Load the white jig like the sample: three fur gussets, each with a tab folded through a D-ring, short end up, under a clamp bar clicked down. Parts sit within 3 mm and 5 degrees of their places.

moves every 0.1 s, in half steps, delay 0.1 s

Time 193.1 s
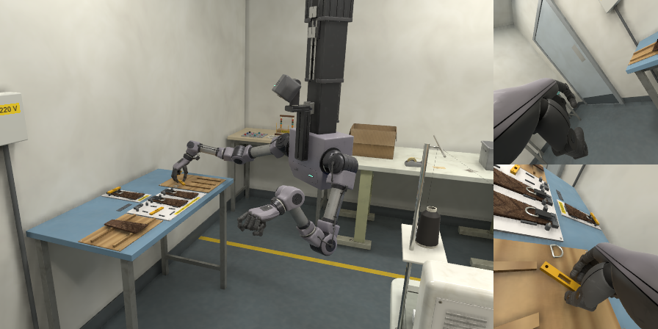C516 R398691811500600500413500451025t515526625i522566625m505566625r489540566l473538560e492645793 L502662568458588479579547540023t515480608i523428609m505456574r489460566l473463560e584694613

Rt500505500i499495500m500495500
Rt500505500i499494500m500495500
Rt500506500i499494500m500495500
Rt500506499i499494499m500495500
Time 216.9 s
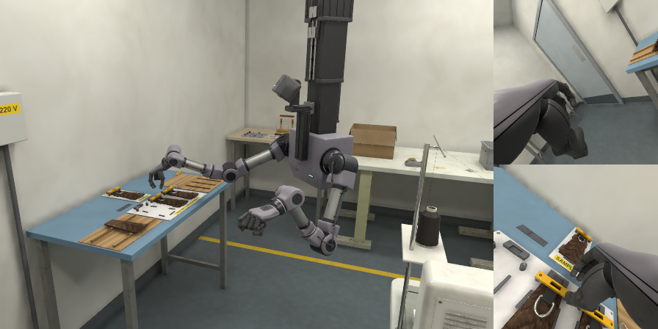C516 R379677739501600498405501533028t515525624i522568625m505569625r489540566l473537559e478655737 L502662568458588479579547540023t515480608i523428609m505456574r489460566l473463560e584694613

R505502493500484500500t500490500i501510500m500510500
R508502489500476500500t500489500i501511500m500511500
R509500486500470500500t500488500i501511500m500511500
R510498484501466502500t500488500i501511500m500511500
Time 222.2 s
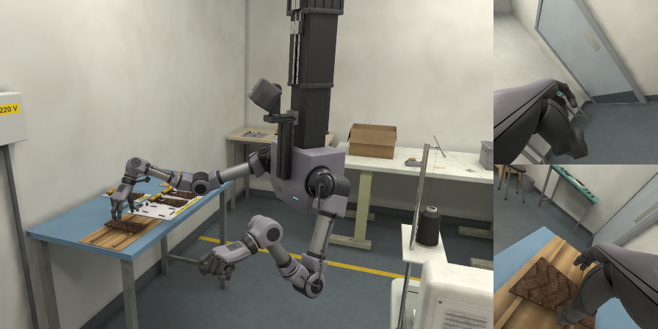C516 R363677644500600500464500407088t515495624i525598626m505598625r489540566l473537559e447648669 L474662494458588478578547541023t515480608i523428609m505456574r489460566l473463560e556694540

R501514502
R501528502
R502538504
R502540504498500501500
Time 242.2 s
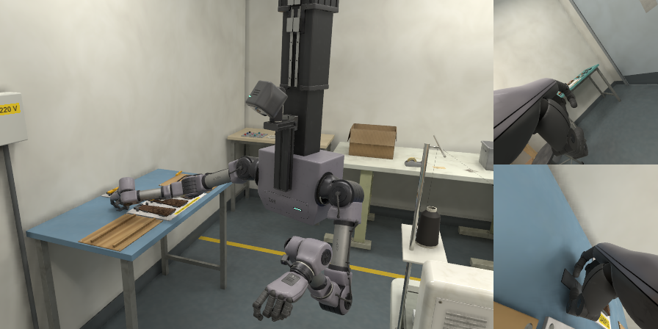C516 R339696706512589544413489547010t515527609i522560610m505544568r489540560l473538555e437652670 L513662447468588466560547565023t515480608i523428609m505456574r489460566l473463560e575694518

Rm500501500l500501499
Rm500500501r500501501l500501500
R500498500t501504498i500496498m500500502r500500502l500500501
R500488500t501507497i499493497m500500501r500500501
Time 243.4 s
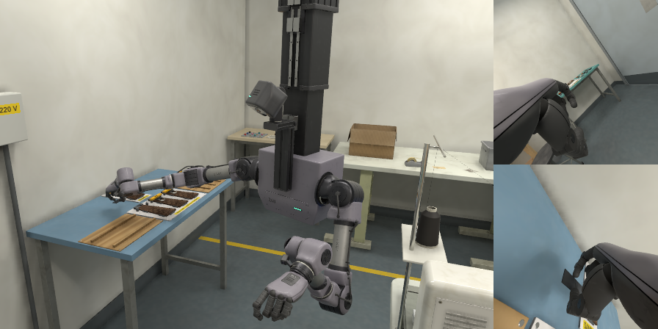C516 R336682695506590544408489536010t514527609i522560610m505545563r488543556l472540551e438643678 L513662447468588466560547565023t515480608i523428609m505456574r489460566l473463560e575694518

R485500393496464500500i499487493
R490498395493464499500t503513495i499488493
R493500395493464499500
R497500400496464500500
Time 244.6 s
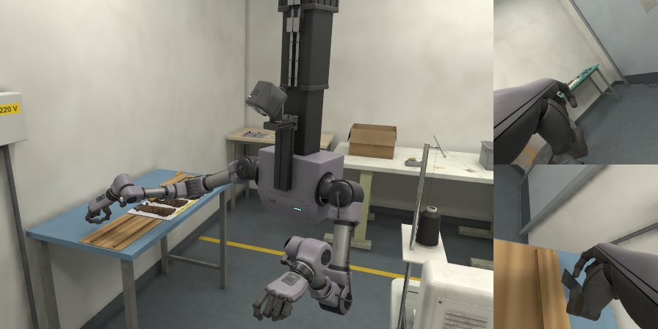C516 R336681631478594526410491456010t515527609i522560610m505545562r488543556l472540550e438655669 L513662447468588466560547565023t515480608i523428609m505456574r489460566l473463560e575694518

R533498438495464496500t504523489i498480486
R537498442495464496500t504525487i498478484
R538500448495466496500
R536500456495470496500
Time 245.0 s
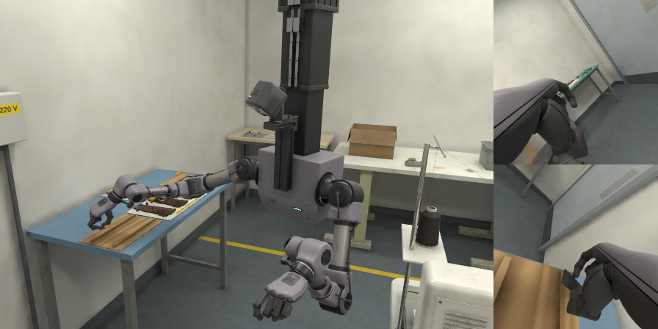C516 R342681618474595518424491436010t514528609i522560610m505545562r488543556l472540550e439653672 L513662447468588466560547565023t515480608i523428609m505456574r489460566l473463560e575694518

R529500465498476496500
R521500475498482496500
R514500484498488496500t507523488i498480486
Rt507518491i499484489r500500499
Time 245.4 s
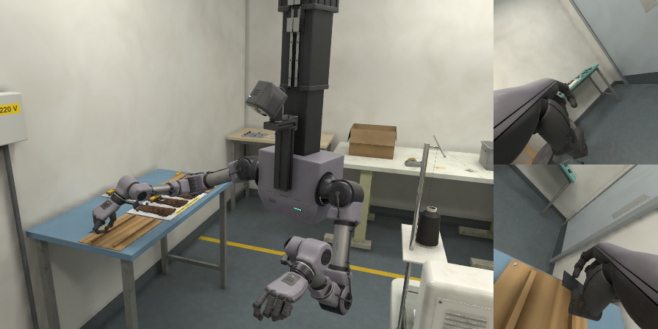C516 R350681609473596511439492421010t512528609i522560610m505545562r488543556l472540550e439651674 L513662447468588466560547565023t515480608i523428609m505456574r489460566l473463560e575694518

R502500499t507513494i499488493m500501499l500501500
R500500500i499489493
Rt504513494
Rm500500501 B499500500
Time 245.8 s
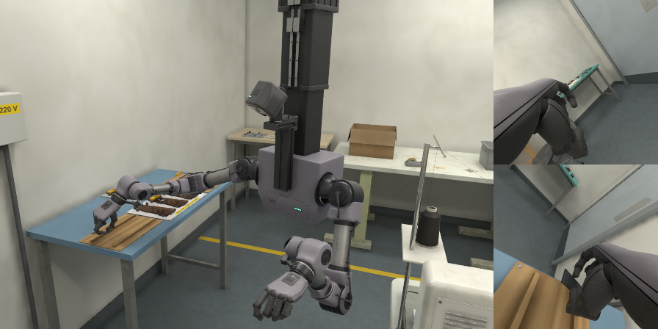C516 R351681607474596509442492419011t515527609i522560610m505546561r488543555l472541550e439651674 L513662447468588466560547565023t515480608i523428609m505456574r489460566l473463560e575694518

B492496497
B479490493
B464485488
B455481485
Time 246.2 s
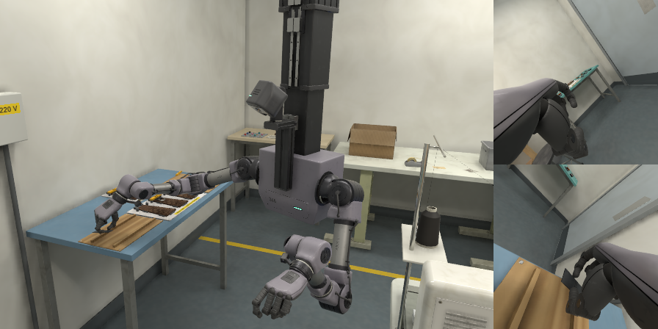C516 R352681612474596509441492420011t515527609i522560610m505546562r488543555l472541550e441651679 L513661450467588466561547564023t515480608i523428609m505456574r489460566l473463560e575694522

B452479484
B454480485
B463484488
B475489492
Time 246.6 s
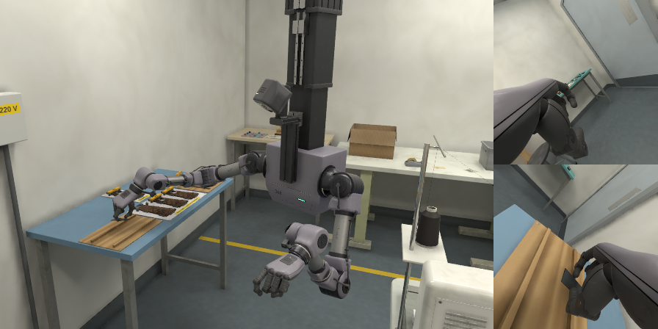C516 R361681644475596511437492423011t515527609i522560610m505546562r488543555l472541550e452651704 L514662475466588468564547561023t515480608i523428609m505456574r489460566l473463560e579694541

B488495496
B491496497
B481490493
B467483488
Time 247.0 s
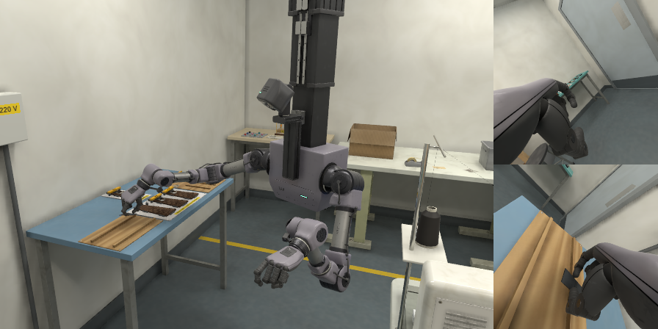C516 R365681654475596511436492424011t515527609i522560610m505546562r488543555l472541550e457651715 L515662483465588468565547560023t515480608i523428609m505456574r489460566l473463560e581694549

B457478485
B453475484
B455476485
B463481488
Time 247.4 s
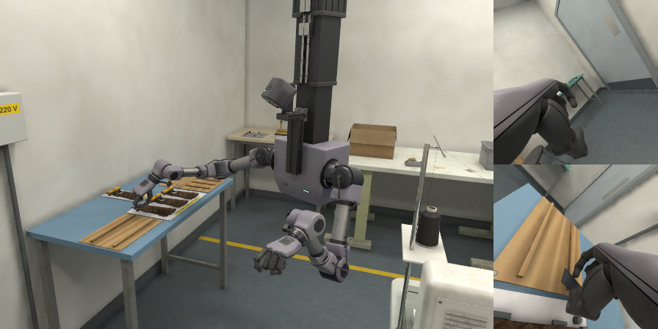C516 R373681682476596512432492427011t515527609i522560610m505546562r488543555l472541550e467651737 L515662504464588470567547557023t515480608i523428609m505456574r489460566l473463560e584694566

B476488492
hold
hold
hold
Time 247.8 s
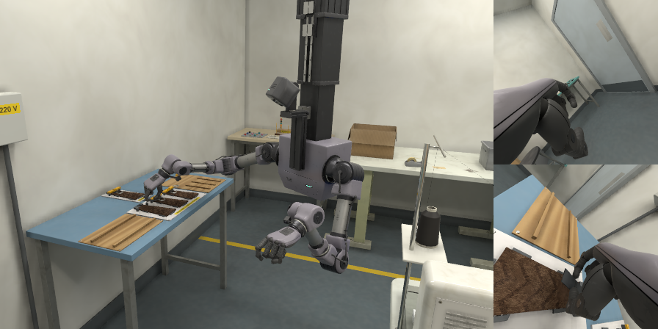C516 R379682699476596513431492428011t515527609i522560610m505546562r488543555l472541550e475651752 L517663518464588471569547556023t515480608i523428609m505456574r489460566l473463560e587694578

hold
hold
hold
hold
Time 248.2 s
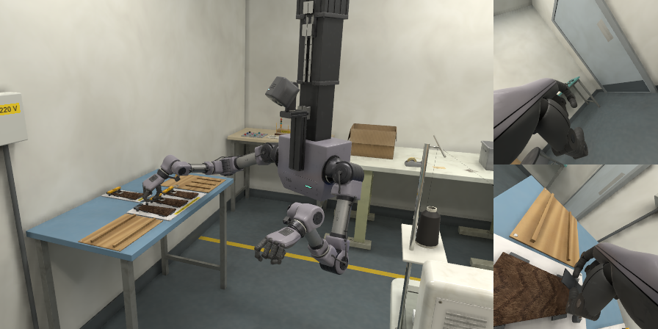C516 R378681697476596513431492428011t515527609i522560610m505546562r488543555l472541550e474651751 L516662516463588471569547556023t515480608i523428609m505456574r489460566l473463560e587694577

hold
hold
R501504502
R499518498502500504500
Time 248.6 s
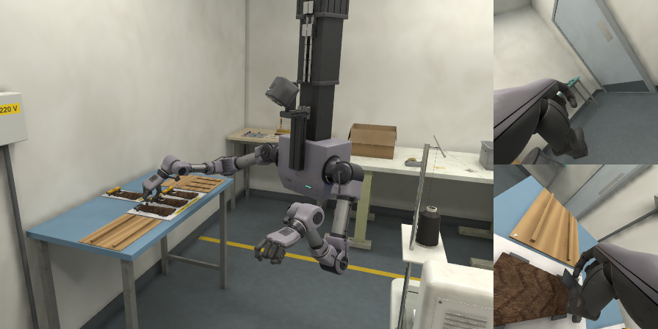C516 R378681697476596513431492428011t515527609i522560610m505546562r488543555l472541550e474651751 L516662516463588471569547555023t515480608i523428609m505456574r489460566l473463560e587694577

R499534498504498507500
R501540497505498506500
R499536498505500504500
R497528499502500504500
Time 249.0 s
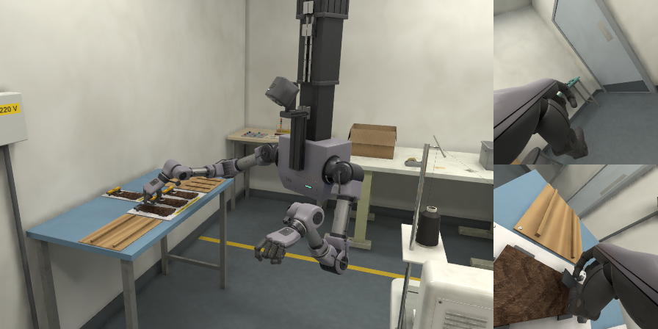C516 R378686697473595515432491428011t515527609i522560610m505546562r488543555l472541550e476655749 L516662516463588471569547555023t515480608i523428609m505456574r489460566l473463560e587694577

R496520500
R494510501
R490504498
R489500497
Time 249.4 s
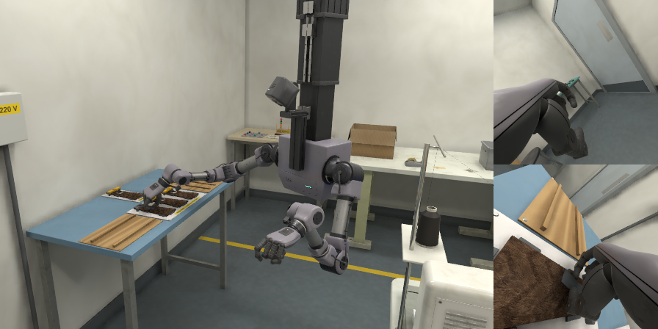C516 R377692697471594516432491427011t515527609i522560610m505546562r488543555l472541550e477660747 L516662516463588471569547555023t515480608i523428609m505456574r489460566l473463560e587694577

R493500495
R494500497500498500500
R496500500500496500500
R497500504500494500500
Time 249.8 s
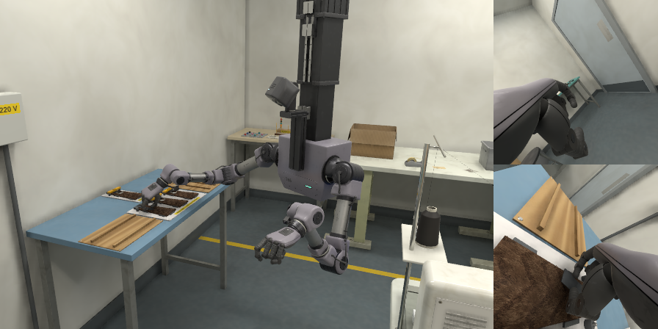C516 R375692696471594516432491427011t515527609i522560610m505546562r488543555l472541550e476662744 L516662516463588470569547555023t515480608i523428609m505456574r489460566l473463560e587694577

R498500505500492500500
R499500507500492500500t501513494i499489494r500500501l500499500
R501500506500492500500
R501500506500492500500
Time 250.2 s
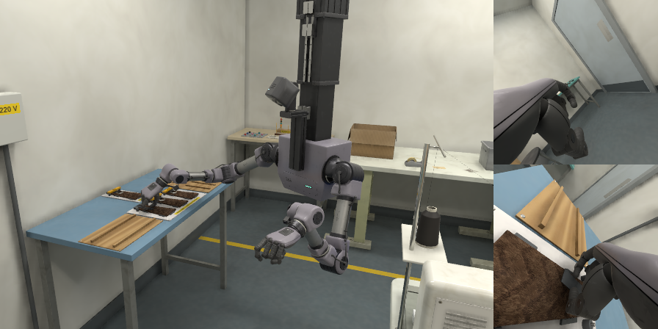C516 R375692697470594514436491423011t515527609i522560610m505546562r488543555l472541550e475660745 L516662516463588471569547555023t515480608i523428609m505456574r489460566l473463560e587694577

R499500507500492500500
R499500507500490500500
R501498506500490500500
R502500508500490500500
